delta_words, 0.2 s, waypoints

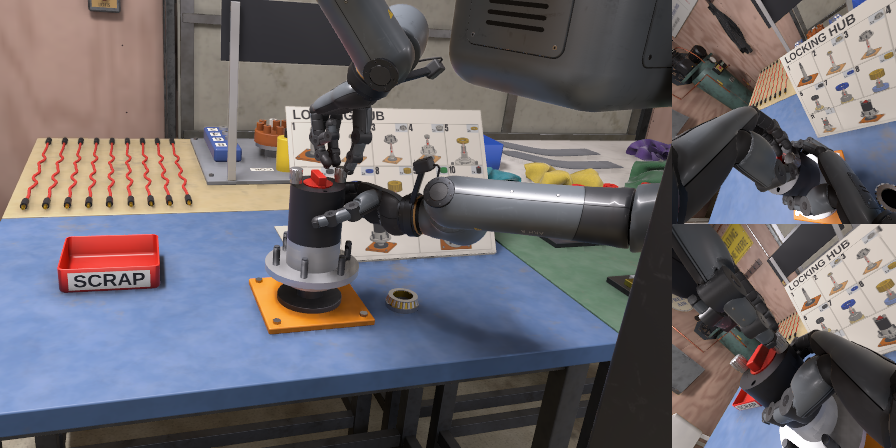R -1 341 932, -95 26 -15, -16 0 99, 77, tips 17 1 124, 28 94 124, 6 95 124, -17 94 121. L 28 263 944, 0 100 0, 67 0 -74, 21, tips 17 -27 123, 25 -65 124, 6 -64 123, -14 -43 56. Base. Camera 505, 3 36 93, 100 -8 0

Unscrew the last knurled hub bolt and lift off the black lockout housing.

R right 0 tipaway 0 close 15t504541495i502475500m499486499r495493501 L down 1 cw 28 open 2t500500500i500499501m500499501r500501503 B500500500
